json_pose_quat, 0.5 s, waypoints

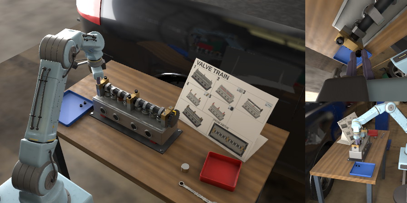R 580 207 194, 0 0 -100, -61 -79 0, 12. Base. Camera -224 -666 1030, 63 44 -64, 57 -82 0
{"arm": {"position": [0.580, 0.207, 0.194], "rotation": [0.001, 0.946, -0.325, 0.002], "gripper": 0.012}, "base": [0.000, 0.000, 0.000]}

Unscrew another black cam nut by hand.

{"arm": {"position": [0.575, 0.209, 0.195], "rotation": [0.002, 0.975, 0.223, 0.001], "gripper": 0.000}}
